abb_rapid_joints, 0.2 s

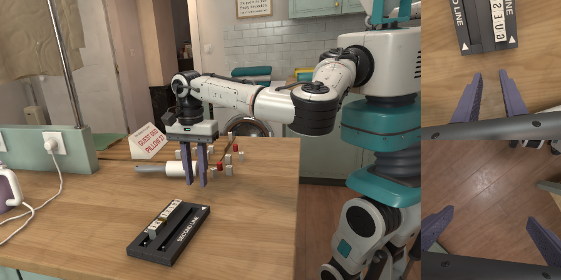R joints -18 122 24 116 -61 80 -145, 374 -343 174, 0 0 -100, 0 100 0, 128. L joints 101 128 -91 104 84 -98 -74, 140 640 67, -1 1 -100, 77 64 0, 30. Torso joints 392. Base. Camera -518 904 433, 85 -41 -34, -46 -89 -8
T_ROB_R: MoveAbsJ [-17.9,122.3,24.4,115.6,-60.8,80.1,-145.0], vmax, fine, tool0;
T_ROB_R: g_MoveTo 128.0;
T_ROB_L: MoveAbsJ [100.5,127.9,-91.4,104.4,84.5,-98.3,-74.1], vmax, fine, tool0;
T_ROB_L: g_MoveTo 29.8;
Set_torso [391.9];
Set_base [0.0,0.0,0.0];

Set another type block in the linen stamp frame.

T_ROB_R: MoveAbsJ [-17.9,122.2,24.4,115.7,-60.8,80.1,-145.0], vmax, fine, tool0;
T_ROB_L: MoveAbsJ [101.6,125.6,-93.1,114.1,86.3,-98.7,-61.9], vmax, fine, tool0;
